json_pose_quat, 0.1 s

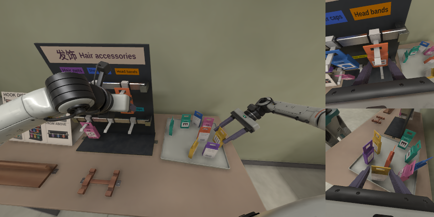R 420 -456 84, 7 70 -71, 99 -11 0, 73. L 545 9 296, 67 -27 -70, -37 -93 0, 57. Base. Head -18 38. Camera 152 -27 578, 75 -24 -62, -31 -95 0
{"right": {"position": [0.420, -0.456, 0.084], "rotation": [0.257, -0.687, -0.617, -0.284], "gripper": 0.073}, "left": {"position": [0.545, 0.009, 0.296], "rotation": [0.075, 0.904, -0.173, 0.383], "gripper": 0.057}, "base": [0.000, 0.000, 0.000], "head": [-0.314, 0.664]}

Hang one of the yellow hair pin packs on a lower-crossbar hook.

{"right": {"position": [0.420, -0.457, 0.080], "rotation": [0.256, -0.688, -0.617, -0.284]}, "left": {"position": [0.551, 0.007, 0.294], "rotation": [0.075, 0.904, -0.172, 0.385], "gripper": 0.053}}
